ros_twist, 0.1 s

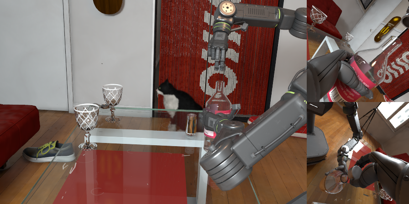R 500 80 686, 0 0 -100, -53 85 0, 32, tips 12 16 105, 21 60 105, 5 61 106, -9 36 47, -18 35 43. L 498 80 509, 44 -89 -10, -90 -44 0, 81, tips 14 16 101, 18 -86 105, 4 -83 106, -10 -82 103, -23 -81 89. Camera -279 1041 933, 73 -62 -30, -64 -77 3

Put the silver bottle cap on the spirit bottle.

right_twist: {linear: {x: 0.000, y: 0.000, z: 0.000}, angular: {x: 0.00, y: 0.00, z: 0.00}}
right_gripper: {position: 0.018}
right_thumb: {thumb_x: 0.000, thumb_y: 0.000, thumb_z: 0.000}
right_index: {index_x: 0.000, index_y: 0.000, index_z: 0.000}
right_middle: {middle_x: 0.000, middle_y: 0.000, middle_z: 0.000}
right_ring: {ring_x: 0.000, ring_y: 0.000, ring_z: 0.000}
right_little: {little_x: 0.000, little_y: 0.000, little_z: 0.000}
left_twist: {linear: {x: -0.002, y: 0.017, z: 0.001}, angular: {x: -0.14, y: -0.01, z: 0.00}}
left_gripper: {position: 0.073}
left_thumb: {thumb_x: 0.000, thumb_y: 0.000, thumb_z: 0.000}
left_index: {index_x: 0.000, index_y: 0.000, index_z: 0.000}
left_middle: {middle_x: 0.000, middle_y: 0.000, middle_z: 0.000}
left_ring: {ring_x: 0.000, ring_y: 0.000, ring_z: 0.000}
left_little: {little_x: 0.000, little_y: 0.000, little_z: 0.000}
